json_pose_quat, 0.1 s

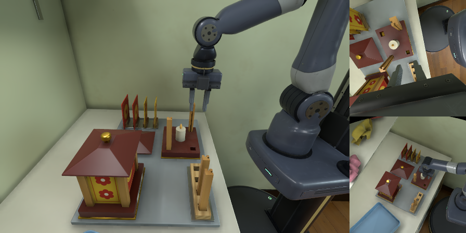R 401 -49 215, 0 0 -100, -99 15 0, 32. Base. Camera 563 449 477, -15 -85 -50, -99 15 4
{"arm": {"position": [0.401, -0.049, 0.215], "rotation": [0.002, 0.652, -0.758, 0.001], "gripper": 0.032}, "base": [0.000, 0.000, 0.000]}

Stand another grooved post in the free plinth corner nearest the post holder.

{"arm": {"position": [0.408, 0.001, 0.216], "rotation": [-0.002, 0.652, -0.758, 0.000]}}
